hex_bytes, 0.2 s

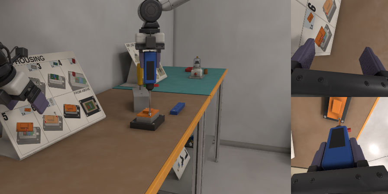R 13 115 947, 0 100 1, 100 0 8, 42. L -318 191 713, 23 79 57, 92 0 -38, 94. Base. Camera 347, 0 24 97, 100 1 0

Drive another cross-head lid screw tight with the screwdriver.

7FE7FD807800800800AD0800800800800800800000800800800
